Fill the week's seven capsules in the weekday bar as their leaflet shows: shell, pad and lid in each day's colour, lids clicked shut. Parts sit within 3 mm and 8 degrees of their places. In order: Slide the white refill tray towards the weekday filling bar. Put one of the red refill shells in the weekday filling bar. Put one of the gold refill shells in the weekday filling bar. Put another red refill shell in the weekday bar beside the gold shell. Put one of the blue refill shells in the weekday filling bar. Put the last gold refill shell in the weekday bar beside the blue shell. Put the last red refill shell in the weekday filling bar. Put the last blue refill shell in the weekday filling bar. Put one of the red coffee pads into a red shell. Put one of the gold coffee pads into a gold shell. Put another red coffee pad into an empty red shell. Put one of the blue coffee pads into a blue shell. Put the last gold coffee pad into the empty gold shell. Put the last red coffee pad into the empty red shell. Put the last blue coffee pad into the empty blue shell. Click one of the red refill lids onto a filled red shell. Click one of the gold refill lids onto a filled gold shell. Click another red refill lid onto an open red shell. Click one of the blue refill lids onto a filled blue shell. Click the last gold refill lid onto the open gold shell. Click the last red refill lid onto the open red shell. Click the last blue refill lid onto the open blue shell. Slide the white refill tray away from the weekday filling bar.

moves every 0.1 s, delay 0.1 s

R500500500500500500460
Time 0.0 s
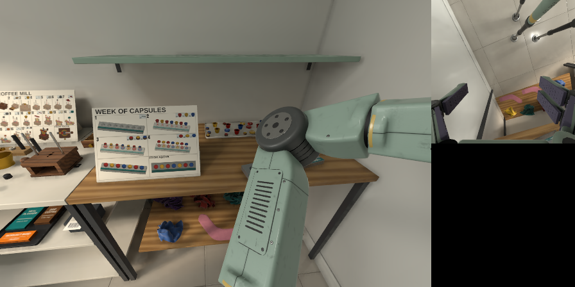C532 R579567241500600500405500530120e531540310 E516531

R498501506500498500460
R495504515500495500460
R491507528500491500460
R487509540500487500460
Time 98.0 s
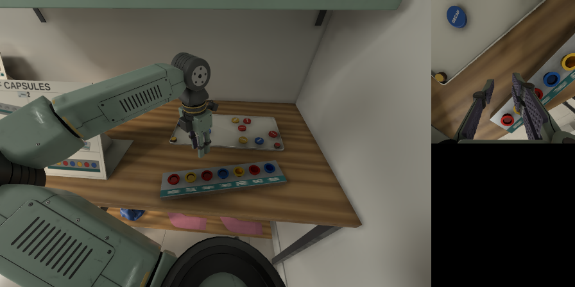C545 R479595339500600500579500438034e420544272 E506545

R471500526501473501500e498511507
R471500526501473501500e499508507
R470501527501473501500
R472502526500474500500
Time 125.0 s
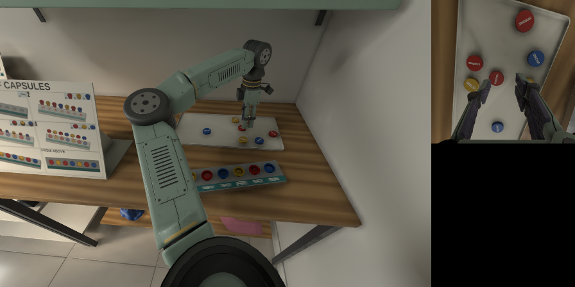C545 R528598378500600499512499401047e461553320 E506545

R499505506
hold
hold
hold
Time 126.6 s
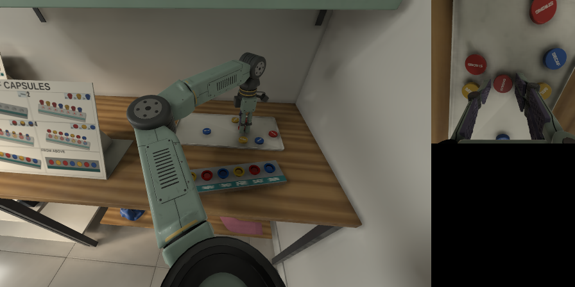C545 R527607379500600500512500401041e459557320 E506545

R500500500500500500460
hold
hold
hold
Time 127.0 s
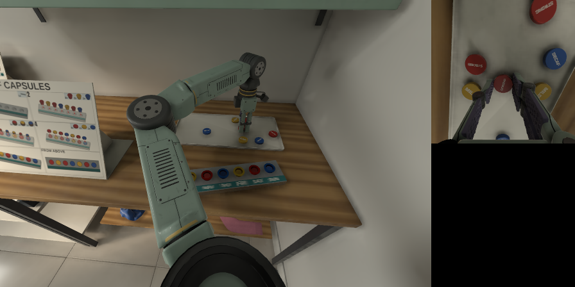C545 R527606379500600500512500401035e459557320 E506545

hold
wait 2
R500492500
R499483498
R494472492
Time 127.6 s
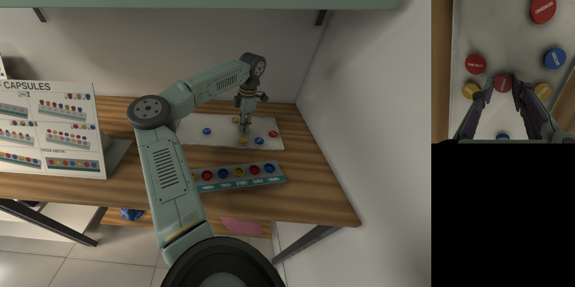C545 R527604379500600500512500401035e460555320 E506545

R486467485
R477472475
R470483467
R466494463
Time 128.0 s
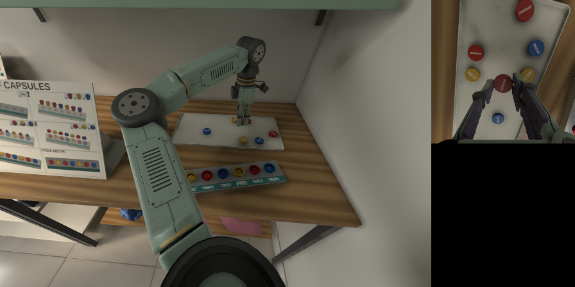C545 R520593371500600501512501401035e450550312 E506545

R465499461
R464500460e462505468
R465500461
R464501461
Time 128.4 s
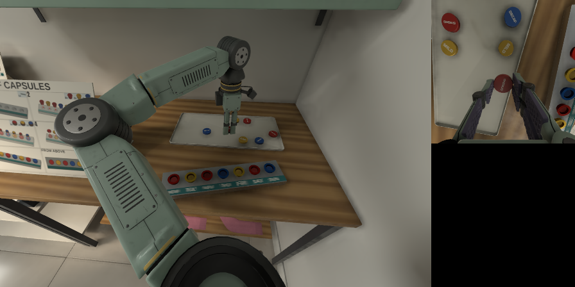C545 R505592355500600501512501401035e433551299 E506545

R464501460
R463501460
R464501460e473499451
R465500461e477493446
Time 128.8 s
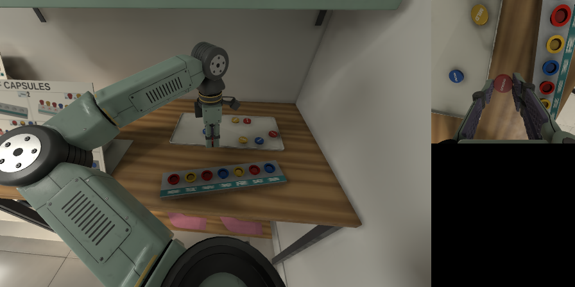C545 R489592339500600501512501401035e420553280 E506545

R465500461e479499446
R464501460e483499442
R465502462e488497441
R469502466e492501448
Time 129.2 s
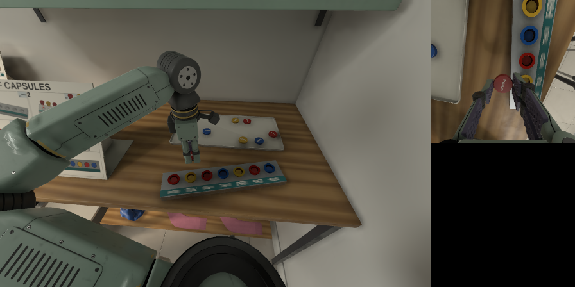C545 R474592322500600501512501401035e412552256 E506545

R474503472
R482505480e497506470
R489505488e500499479
R495503494
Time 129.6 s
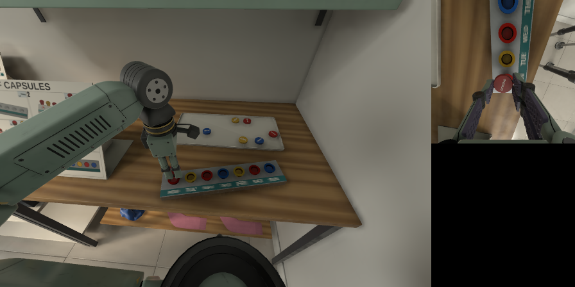C545 R464594312500600500512500401035e410553242 E506545

R498501498
hold
hold
R500505500
R499511501
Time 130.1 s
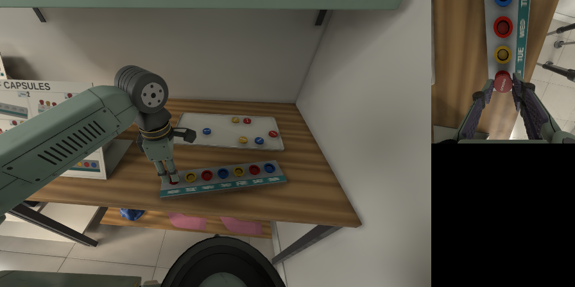C545 R464594311500600500512500401035e410554241 E506545

R499512501
R500510500
R500508500
R500506500
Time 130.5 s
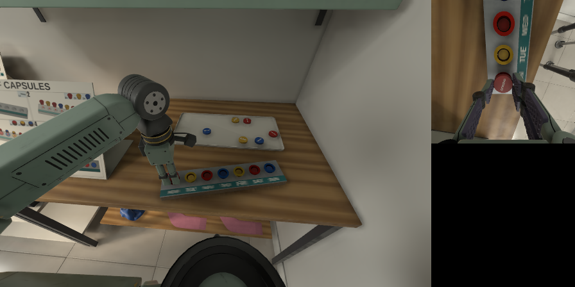C545 R463599311500600500512500401035e410556241 E506545

R500506500
R500507500
R500509500
R500512500
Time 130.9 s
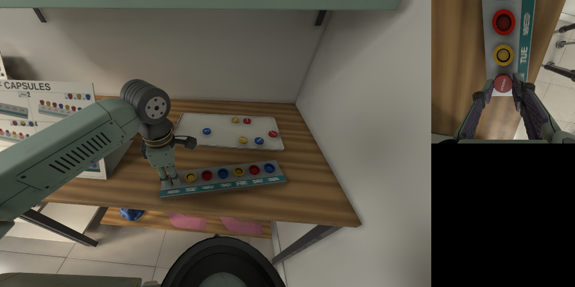C545 R463600312500600500512500401035e409557241 E506545

R499513500
R499515500
hold
hold
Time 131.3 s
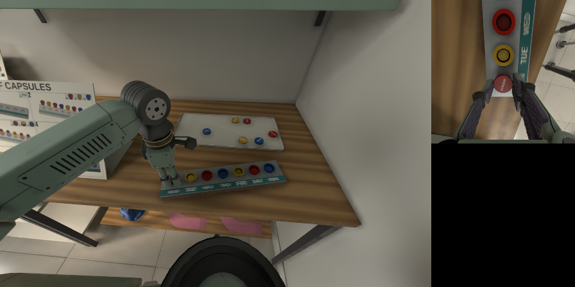C545 R463601312500600501512501401036e409557241 E506545

R500509500
R500505500
R500501500
R500498500
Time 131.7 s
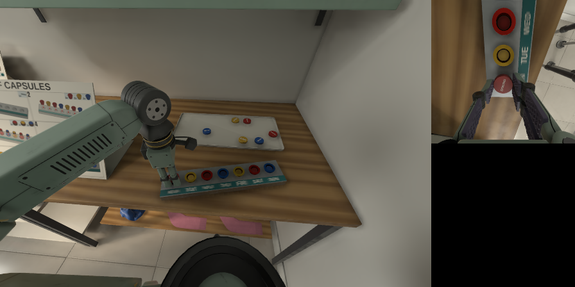C545 R463601311500600500512500401035e409557241 E506545

R499496500
R499496500
hold
hold
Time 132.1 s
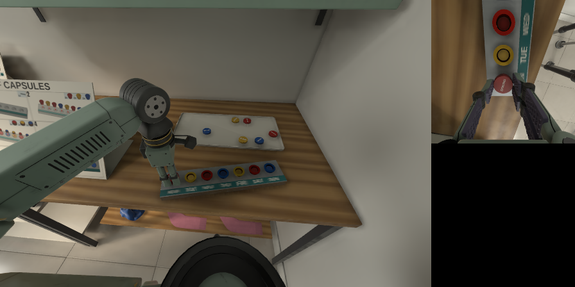C545 R463600311501600500512500401035e410556241 E506545

hold
R500501500
R500502500500500501512
hold
R500501500
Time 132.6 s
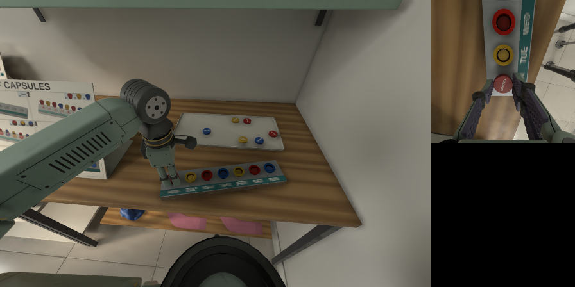C545 R463600311500600500512500401041e410556241 E506545

hold
R500499500
R501493501
R504486503500498500500
